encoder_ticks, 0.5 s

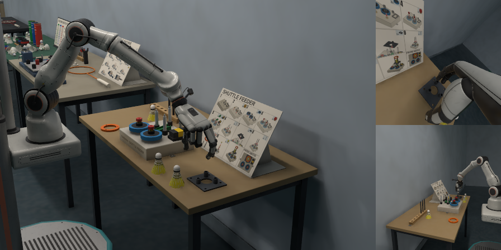R joints 42 29 95 -45 33 50, 544 -498 117, 0 1 -100, 32 -95 -1, 102, tips 21 4 177, 34 128 178, 9 128 178, -14 57 94, -30 55 84. Torso joints 444. Base. Camera -409 -1990 875, 49 80 -35, 86 -52 0
2528,2374,3131,1532,2419,2612,102,21,4,177,34,128,178,9,128,178,-14,57,94,-30,55,84,444,0,0,2048

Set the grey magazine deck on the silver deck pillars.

2530,2532,2943,1424,2571,2768,102,21,5,177,34,128,178,9,128,178,-14,58,93,-30,55,84,444,0,0,2048
